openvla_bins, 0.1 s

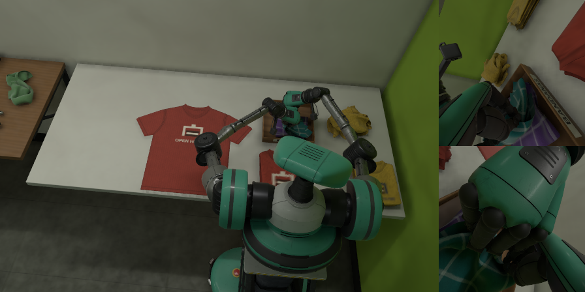R 328 -178 1822, 0 23 97, -100 -9 2, 0, tips 16 41 123, 22 49 125, 4 47 126, -13 47 122, -27 49 109. L 321 -100 1769, 2 22 98, -100 -9 4, 0, tips 14 -41 123, 21 -45 124, 3 -49 126, -13 -48 122, -27 -49 109. Base. Camera 2262, 2 -57 -82

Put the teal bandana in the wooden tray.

120 130 131 128 128 128 0 128 128 128 128 128 128 128 128 128 128 128 128 128 128 128 119 130 132 128 128 128 0 128 128 128 128 128 128 128 128 128 128 128 128 128 128 128 128 128 128
